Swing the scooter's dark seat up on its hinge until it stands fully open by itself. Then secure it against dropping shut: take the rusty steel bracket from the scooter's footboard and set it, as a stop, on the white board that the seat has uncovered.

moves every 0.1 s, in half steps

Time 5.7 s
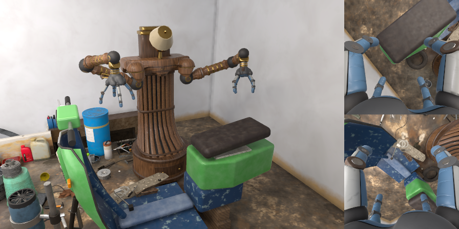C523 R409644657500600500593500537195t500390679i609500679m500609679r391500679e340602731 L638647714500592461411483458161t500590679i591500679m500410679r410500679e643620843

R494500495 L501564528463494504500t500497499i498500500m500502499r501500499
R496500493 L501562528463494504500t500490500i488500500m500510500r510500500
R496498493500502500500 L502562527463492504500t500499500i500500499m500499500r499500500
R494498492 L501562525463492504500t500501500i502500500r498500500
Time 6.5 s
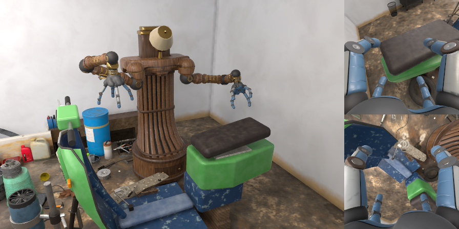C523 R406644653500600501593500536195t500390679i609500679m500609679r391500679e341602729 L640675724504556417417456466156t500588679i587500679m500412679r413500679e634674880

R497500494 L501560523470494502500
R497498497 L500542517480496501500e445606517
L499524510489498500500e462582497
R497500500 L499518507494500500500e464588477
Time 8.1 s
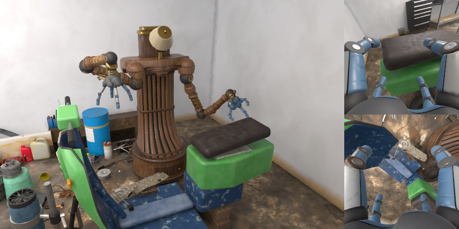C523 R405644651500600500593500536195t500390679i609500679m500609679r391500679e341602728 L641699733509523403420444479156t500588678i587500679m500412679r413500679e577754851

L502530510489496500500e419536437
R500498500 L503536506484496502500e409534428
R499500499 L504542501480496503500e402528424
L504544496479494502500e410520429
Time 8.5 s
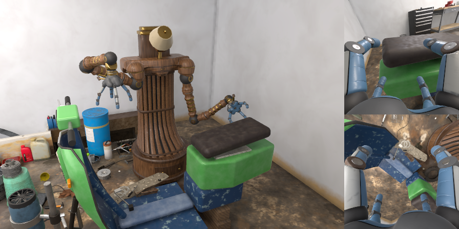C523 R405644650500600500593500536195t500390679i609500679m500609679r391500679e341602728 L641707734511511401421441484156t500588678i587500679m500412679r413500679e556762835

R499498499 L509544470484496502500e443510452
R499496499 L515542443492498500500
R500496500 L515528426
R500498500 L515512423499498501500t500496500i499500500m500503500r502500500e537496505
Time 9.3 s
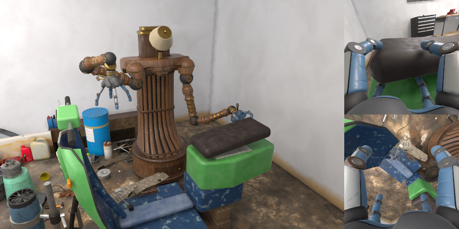C523 R404644649500600501593500536195t500390679i609500679m500609679r391500679e342603727 L646716709513503401422439488136t500579679i578500679m500423679r423500679e559761830

L502498486t500495500i488500500m500512500r512500500
Lt500496500i488500500m500512500r512500500
Lt500494500i501499500m500501500r500500499
L500498500t500497500i495499499m501505499r505501499
Lt500486499i478499497m501521497r521501497
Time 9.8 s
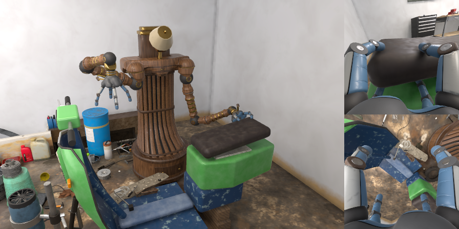C523 R404644648500600500593500536195t500390679i609500679m500609679r391500679e342603727 L646716707514503401422439488123t500573679i573501679m499431679r430499679e561761830

Lt500477496i462499492m501537491r536502492
Lt500472495i458498490m502541489r541502489
Li462495490m505538489r538505489
R502496504 L502500504i465492491m508535490r536508490
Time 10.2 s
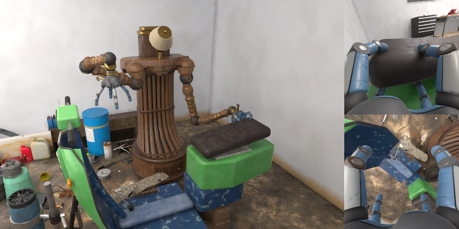C523 R404644648500600500593500536195t500390679i609500679m500609679r391500679e342603727 L646716707513503401422439488113t500570678i566505678m495437678r437495678e561761830

R500494506 Li466491491m509535490r535510490
Li466490491r535511490
hold
Li466488491m510535490r535512490
Lm511535490r535513490
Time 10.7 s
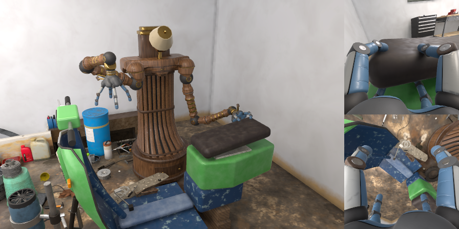C523 R404644649500600500593500536195t500390679i609500679m500609679r391500679e342603727 L646716707513503401422439488113t500570678i566505678m495437678r437495678e561761830

L502492504501500499500
L497476503503500494500i466486491m512535490r535515490
L492454500504500490500
L486430498505500486500i467488491m516537489r537517489
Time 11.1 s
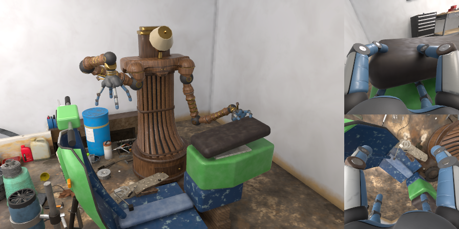C523 R404644649500600501593500536195t500390679i609500679m500609679r391500679e342603727 L645711707513505401419443486113t500568678i564502678m492436678r435495679e563760831

R499498504 L477408495505500483500i467498491m508537489r538505489
L471398492508500480500
L466396490508500477500
L459396488508500477500i471494492m509538489r538508489
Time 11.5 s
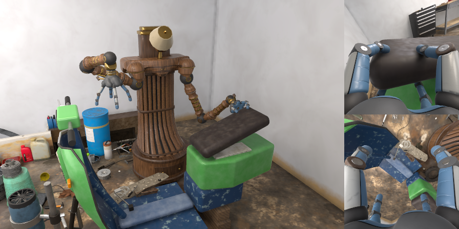C523 R404644649500600500593500536195t500390679i609500679m500609679r391500679e342602727 L639691704515509401411457483110t500566678i560505677m491436678r435492678e578756832

L451396484508500474500e586460499
L447396483508500474500t500480496i472492493m510538489r539510489e592454490
L443400482508500474500e593448480
L437404479508500474500i472491493e593440472
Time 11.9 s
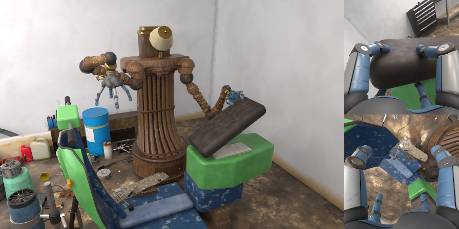C523 R404644649500600500593500536195t500390679i609500679m500609679r391500679e342603727 L628670700517513402405476480110t500566678i560505678m490436678r435492678e598745830

L433406478508500474500e592430461
L430410475508500474500i472490493m511538489r539511489e589424452
L426414474508500474500
L424420473509502476500i472488492r539512489
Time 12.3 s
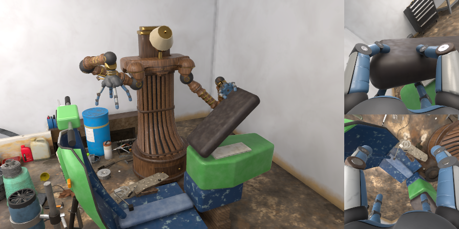C523 R404644649500600500593500536195t500390679i609500679m500609679r391500679e342602728 L613652694519517403402495479110t500566678i560505678m491436678r435492678e618728820

L420424471509502476500
L416428470508500474500
L413432467508500474500i472487492
L410438467511502474500
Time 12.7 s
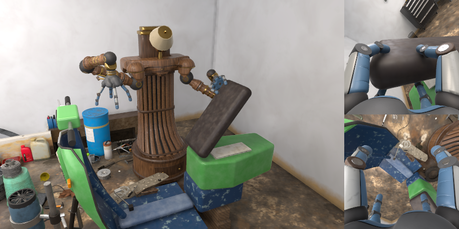C523 R404644649500600500593500536195t500390679i609500679m500609679r391500679e342602728 L595638687523520405403515480110t500566678i560505678m491436678r435493678e631704801

L408442466509502476500
L404448465509500476500i472486492r539513489
L403454463509500476500e487398391
L403458463509502476500i472484492r539514489
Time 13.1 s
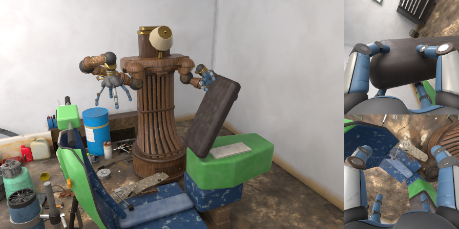C523 R404644649500600500593500536195t500390679i609500679m500609679r391500679e342602728 L575627679527522406408534482110t500566678i560505678m491436678r435493678e632679779

L401464462509502476500
L401470462509500476500e452406405
L401476462509500476500e442420410
L400482460509502476500i472483492r539515489
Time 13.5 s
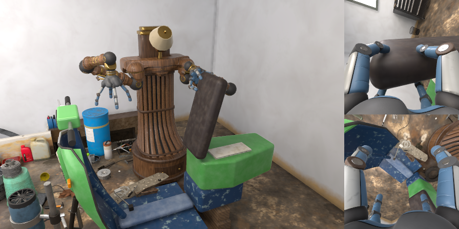C523 R404644649500600500593500536195t500390679i609500679m500609679r391500679e342602728 L556622671531524408415550484110t500566678i560505678m490436678r435493678e622657758

L400488460511500477500
L400494460511500477500i472481491m512538489e423434427
L403498463509502476500e426434441
R500496503 L410504464509502479500e440404465
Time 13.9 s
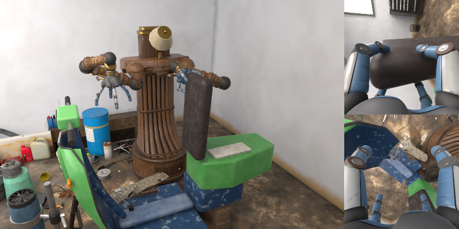C523 R404644649500600501593500536195t500390679i609500679m500609679r391500679e342602728 L531621661535524410427567490110t500566678i560505678m491436678r435493678e605640742

L420512468509500481500t500488498i484489496m504522496r523507496e443384482
L431514474507500484500t500499500i498499500m501502500r502501500e446394490
L444514478507502487500t500501500i501500500m500499500r499500500e452416496
R503498503 L458512483507502490500t500502500i501500500m500499500r498501500e456444494
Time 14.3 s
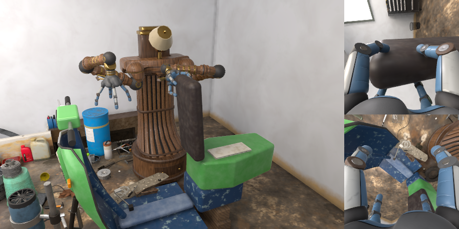C523 R403644649500600500593500536195t500390679i609500679m500609679r391500679e342602728 L516623655538524411436576492114t500567678i562506678m490434678r433491678e592616739

L471510487505500491500t500502500i501499500m500498500r498501500e463472490
L481508491504500493500t500502500i502499500m500498500r497502500e473492488
L491506495t500507500i511496500m504492500r492504500
L501502499t500514500i519495500m506487500r487506500
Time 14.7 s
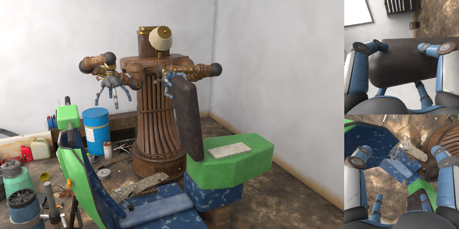C523 R404644649500600500593500536195t500390679i609500679m500609679r391500679e342602728 L511624653539524411439579494124t500573679i569506678m492430679r428494679e585612737

Lt500518499i524494499m507486500r487505500
Lt500515499i519493499m505490500r491504500
Lt500503500i507496500m504495500
L504502501501500499500t500496501i497499501
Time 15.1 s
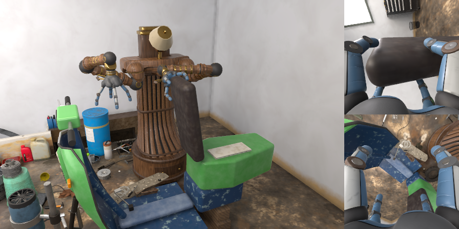C523 R404644649500600500593500536195t500390679i609500679m500609679r391500679e342602728 L512624653539524411439579494150t500588678i589499678m499418679r418499679e586612738

R500498503 L502502504t500495501i495501501m501497500r498501500
L498508517504500501500t500499500i498501500m501496500r497501500
L491520533507498504500t500501500i500501500e492490500
L486532550511496505500e486476503
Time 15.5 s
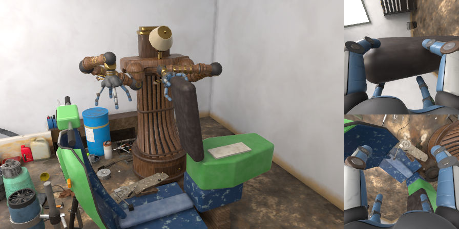C523 R404644649500600500593500536195t500390679i609500679m500609679r391500679e342602728 L510628658539528412438578497151t500585679i586500679m500415679r415500679e585611738

L482540563516496504500m500499500
L478548573519496507500e481496491
L474556580520496508500e477490492
L468562577521496506500e467492488
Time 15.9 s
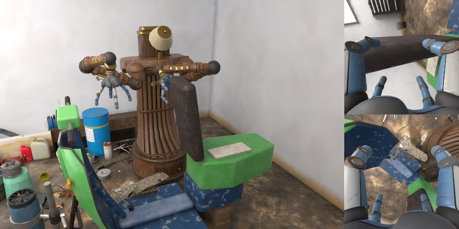C523 R404644649500600500593500536195t500390679i609500679m500609679r391500679e342602728 L505640674540541418435576506151t500586679i586500679m500414679r415500679e581608737

L464568568523494508500e460496484
L460568545526494513500e460490487
L457568525527494518500e468504484
L452572510530496520500e471518481
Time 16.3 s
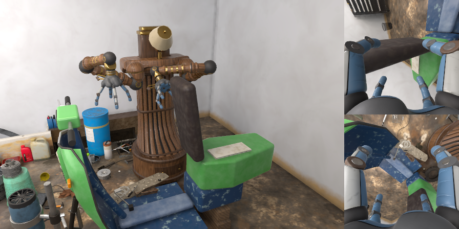C523 R404644649500600500593500536195t500390679i609500679m500609679r391500679e342602727 L495657683538559429427567517151t500586679i586500679m500414679r415500679e574606734

L448582500532496522500e471524478
L443582496530496523500e471542473
L443584496528496523500
L443586496528498523500e477558472
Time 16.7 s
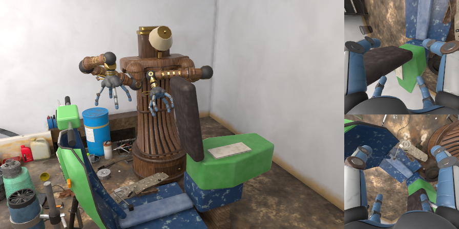C523 R404644649500600500593500536195t500390679i609500679m500609679r391500679e342602727 L483676682529579445417549527151t500586679i586500679m500414679r415500679e567615729

L445584495528498523500e477538481
L447586494528496523500
L452590493528496523500
L459594491526498522500
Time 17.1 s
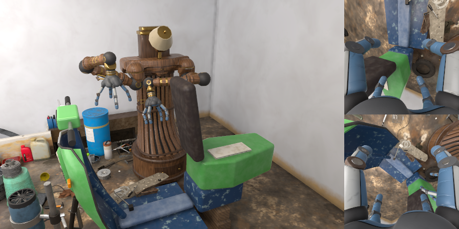C523 R404644649500600500593500536195t500390679i609500679m500609679r391500679e342602728 L472694681519591462410531532151t500586679i586500679m500414679r415500679e562627724

L462594491526498522500
L466596493525498523500
L470600491523498522500
L476602491516498515500
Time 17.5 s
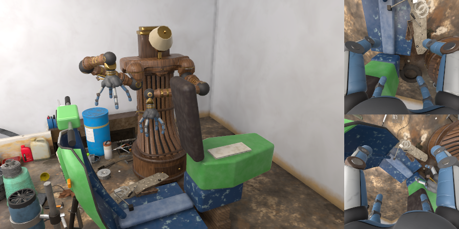C523 R404644649500600500593500536195t500390679i609500679m500609679r391500679e342602728 L463719680504599483406509533151t500586679i586500679m500414679r415500679e561645721

L477602492509498508500
L480602492504500507500e483576498
L483602492503500506500
L487604490502500504500
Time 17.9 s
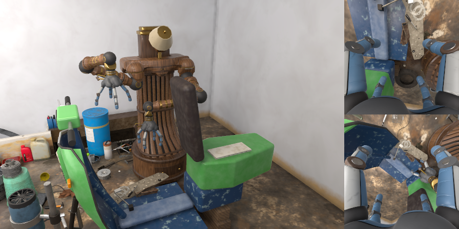C523 R404644649500600500593500536195t500390679i609500679m500609679r391500679e342602728 L458739678500599488406504533151t500586679i586500679m500414679r415500679e556660720

L490604490502500504500
L493604490502500504500
L495604490502500504500
L498604490502500504500
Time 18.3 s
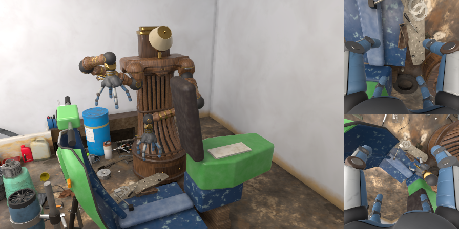C523 R404644649500600500593500536195t500390679i609500679m500609679r391500679e342602728 L456765676498600492405501532151t500586679i586500679m500414679r415500679e552673721

L500604489
L500604489499500504500
L500604492502500504500
L501606490502500504500e471570519
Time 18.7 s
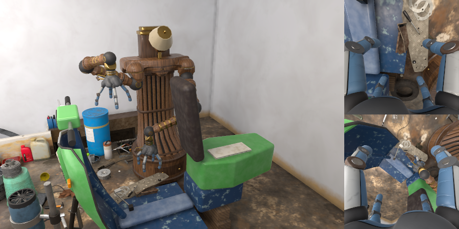C523 R404644649500600500593500536195t500390679i609500679m500609679r391500679e342602728 L455789673496600494405498532151t500586679i586500679m500414679r415500679e547685724

L500604489502500504500
L501600490
L501592490500500503500
L503580491500500503500
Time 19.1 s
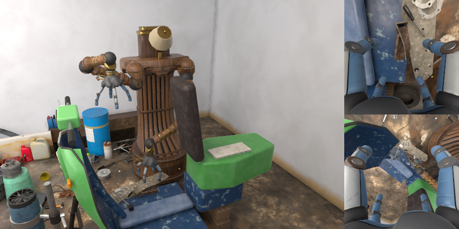C523 R404644649500600500593500536195t500390679i609500679m500609679r391500679e342602728 L455809672494600497405496532151t500586679i586500679m500414679r415500679e539698728

L501568493499500504500
L501552493
L500538497499500501500
L501520499
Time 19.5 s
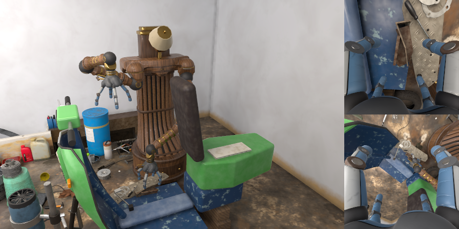C523 R404644649500600500593500536195t500390679i609500679m500609679r391500679e342602728 L455822670493600497405494532151t500586679i586500679m500414679r415500679e533704731

hold
hold
hold
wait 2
L500496500
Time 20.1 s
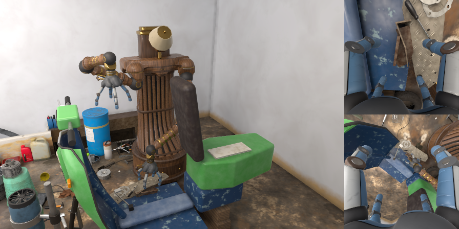C523 R404644649500600500593500536195t500390679i609500679m500609679r391500679e342602728 L455822670492600497405494532151t500586679i586500679m500414679r415500679e533705732

L499496499
hold
hold
hold
L500516500t500494500i494500500m500505500r506500500
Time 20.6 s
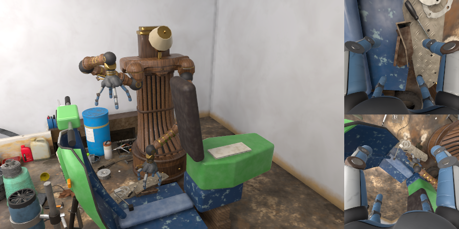C523 R404644649500600500593500536195t500390679i609500679m500609679r391500679e342602728 L455822670492600497405494532151t500586679i586500679m500414679r415500679e532705732

L499538499t500489500i489500500m500511500r511500500
L497556500t500488500i487500500m500512500r513500500
L497564500i488500500m500512500r511500500
L497560500t500496500i495500500m500505500r505500500
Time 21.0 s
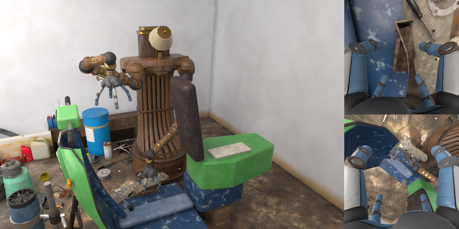C523 R404644649500600500593500536195t500390679i609500679m500609679r391500679e342602728 L454833669492600498405494532128t500574679i573500679m500426679r427500679e522710736

L500548500t500497500i493500500m500506500r507500500
L501534501t500494500i490500500m500510500r510500500
L500524503t500490500i488500500m500512500r512500500
L501510501t500488500i488500500m500512500r512500500
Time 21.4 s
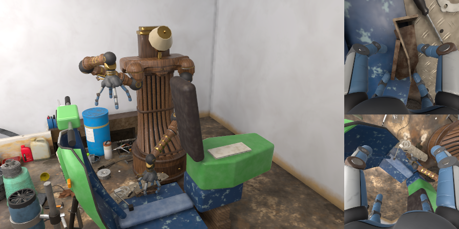C523 R404644649500600500593500536195t500390679i609500679m500609679r391500679e342602727 L454842669492600497405494532112t500567679i563500679m500436679r437500679e512714741

Lt500488500i488500500m500512500r512500500
Lt500488500i488500500m500512500r512500500
Lt500488500i488500500m500499500r502500500
Lt500488500i488500500r498499500
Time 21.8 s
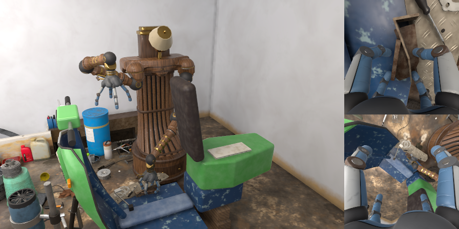C523 R404644649500600500593500536195t500390679i609500679m500609679r391500679e342602727 L454843669493600497405494532088t500552679i550500679m502444679r445501679e511715741

Lt500488500i488500500
Lt500488500i488500500m499499500
Lt500488500i488500500m499500500
Lt500497499i494500498m499507499r507500499
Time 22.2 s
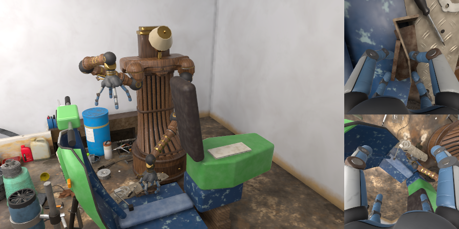C523 R404644649500600500593500536195t500390679i609500679m500609679r391500679e342602728 L454843669492600497405494532079t500539680i539499680m501441679r443500679e511715741

Lt500488493i480501490m499523494r524500493
L503500503t500479488i468503481m500536487r535500487
Lt500476487i464503479m499535486r534497486
Lt500480490i468509482m495527490r526493490
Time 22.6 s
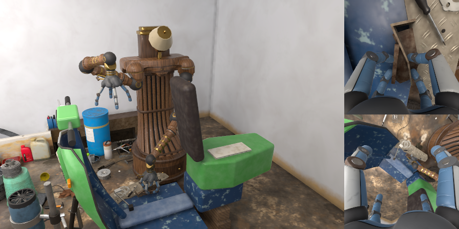C523 R404644649500600500593500536195t500390679i609500679m500609679r391500679e342602727 L454843669492600497405494532055t500533675i532491675m507458674r459507674e511715741

Li471515484m491519494r520488493
Li471518484m490517495r520486493
L500490503i471520483m489517494r520485492
L500490503i471522483r520484492
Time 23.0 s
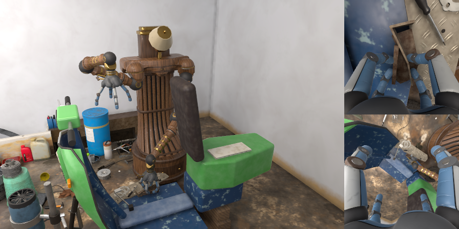C523 R404644649500600500593500536195t500390679i609500679m500609679r391500679e342602727 L454843669492600497405494532053t500532675i531491675m507459675r459507675e511715741

Li471523482m488517493
Lt501483491i472524483r520483491
Lt501482491i472526483m487517494r521482491
hold
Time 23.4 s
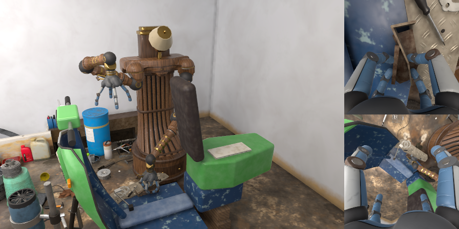C523 R404644649500600500593500536195t500390679i609500679m500609679r391500679e342602728 L454843669492600497405494532054t500533675i532492675m507459675r459507675e512715741

L500482503t501482491m486516494r521481491
L500462503
L504440501t501482490m484516493r521481490
L507418504t501482490m483516493r521480490
